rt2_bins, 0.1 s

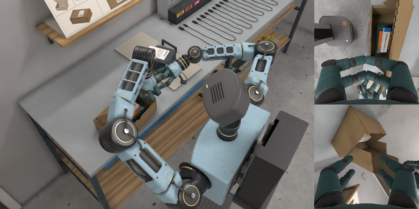R 470 -163 147, 40 86 -32, -69 51 51, 58, tips 19 -37 131, 19 37 131, -19 37 131, -19 -37 131. L 416 -30 217, 5 0 -100, 100 -2 5, 0, tips 19 3 107, 19 -6 108, -19 -5 108, -19 4 108. Base. Camera -98 549 1122, 39 -49 -78, -81 -58 -3

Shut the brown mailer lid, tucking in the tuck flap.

0 148 128 122 130 143 136 119 128 128 128 128 128 128 128 128 128 128 128 128 128 128 128 128 128 128 255 128 128 128 128 128 128 128 128 128 128 128 128 128 128 128
